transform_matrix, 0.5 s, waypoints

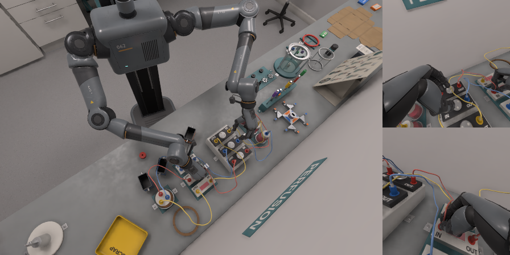R 662 105 843, -9 36 -93, 97 26 1, 0, tips 18 37 124, 24 51 125, 6 47 124, -13 40 66. L 589 307 996, 9 -36 -93, -97 -26 0, 32, tips 17 -23 124, 26 -72 124, 6 -71 124, -13 -41 66. Base. Camera 778 -64 1780, -35 20 -92, 38 92 6
right matrix: -0.244 0.966 -0.087 0.662 0.896 0.259 0.361 0.105 0.371 0.011 -0.928 0.843; gripper: 0.000; thumb: 0.018 0.037 0.124; index: 0.024 0.051 0.125; middle: 0.006 0.047 0.124; ring: -0.013 0.040 0.066
left matrix: 0.238 -0.967 0.093 0.589 -0.898 -0.256 -0.359 0.307 0.370 0.002 -0.929 0.996; gripper: 0.032; thumb: 0.017 -0.023 0.124; index: 0.026 -0.072 0.124; middle: 0.006 -0.071 0.124; ring: -0.013 -0.041 0.066
base: 0.000 0.000 0.000

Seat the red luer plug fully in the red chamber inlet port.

right matrix: -0.240 0.966 -0.095 0.661 0.899 0.258 0.355 0.106 0.367 0.000 -0.930 0.824; thumb: 0.018 0.046 0.122; index: 0.024 0.047 0.123; middle: 0.006 0.045 0.123; ring: -0.013 0.041 0.062
left matrix: 0.240 -0.967 0.090 0.591 -0.897 -0.256 -0.360 0.308 0.371 0.005 -0.929 0.994; middle: 0.006 -0.070 0.125
